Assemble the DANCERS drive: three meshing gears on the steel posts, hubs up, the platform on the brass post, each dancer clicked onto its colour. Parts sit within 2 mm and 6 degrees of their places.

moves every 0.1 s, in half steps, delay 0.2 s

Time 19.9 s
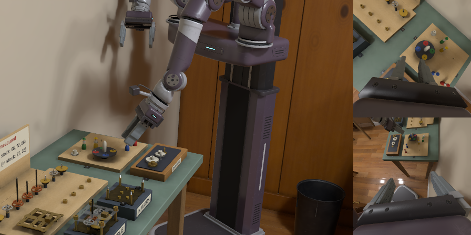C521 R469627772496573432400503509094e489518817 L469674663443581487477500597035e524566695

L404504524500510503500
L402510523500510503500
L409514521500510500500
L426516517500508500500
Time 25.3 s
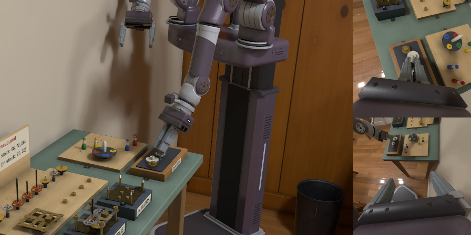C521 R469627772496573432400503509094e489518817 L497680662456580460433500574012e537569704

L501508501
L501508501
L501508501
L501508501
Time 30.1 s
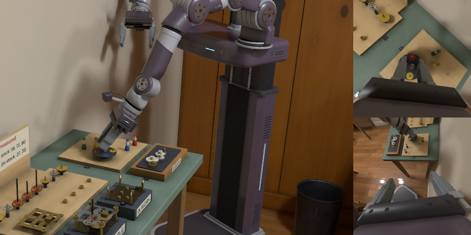C521 R469627772496573432400503509094e489518817 L452683669444582487476499597030e515578702

hold
L501500501500500500500
hold
hold
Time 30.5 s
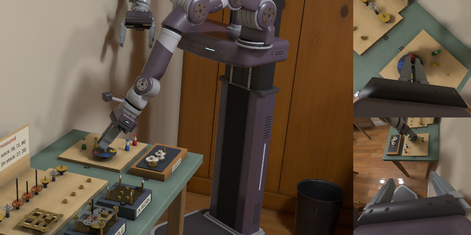C521 R469627772496573432400503509094e489518817 L452683670444582485475500597011e515578702

hold
L517484502
L536470505
L560464511
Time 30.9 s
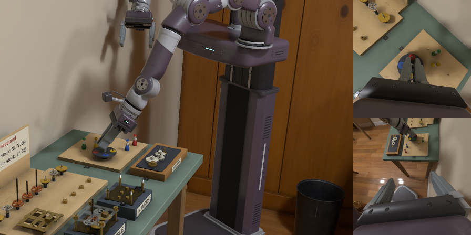C521 R469627772496573432400503509094e489518817 L452683669444582486475500597011e515578702

L582466514
L594470514
L597476514
L597482514
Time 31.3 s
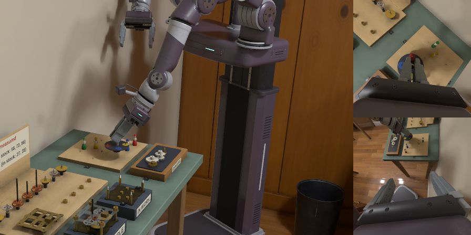C521 R469627772496573432400503509094e489518817 L464676671444582486475500597011e522569703

L594486514
L590490513
L580496512
L560504511
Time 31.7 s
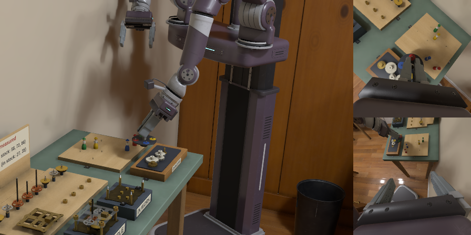C521 R469627772496573432400503509094e489518817 L485672674444582486475500597011e534561702

L539508508
L520506504
hold
hold
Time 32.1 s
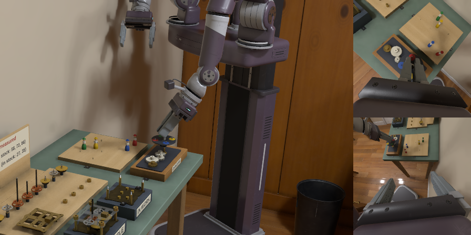C521 R469627772496573432400503509094e489518817 L498673675444582486476500597011e542559701

hold
hold
L499500501
hold
L499502501
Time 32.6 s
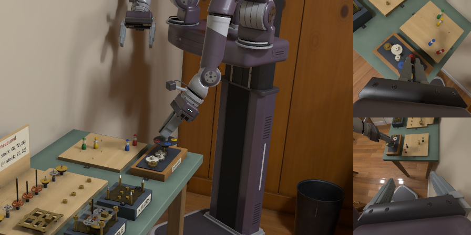C521 R469627772496573432400503509094e489518817 L499673675444582486476500597011e542559701

L500504503
L501506501
L501506501
L501508501
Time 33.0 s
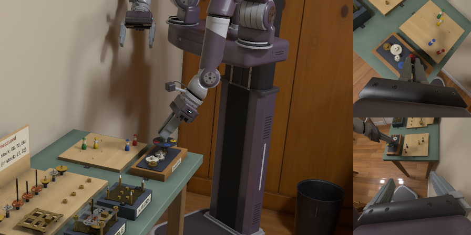C521 R469627772496573432400503509094e489518817 L498674676444582486476500597011e542560701

L501508501
L501508501
L501508501
L501508501
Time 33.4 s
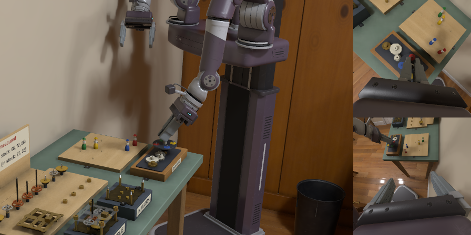C521 R469627772496573432400503509094e489518817 L498676676444582486476500597011e541562700

L501506501
L501506501
L501504501
L501504501
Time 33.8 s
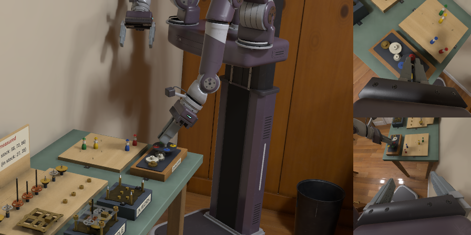C521 R469627772496573432400503509094e489518817 L498678676444582486476500597011e541564700

hold
L500500500500500500500
hold
hold
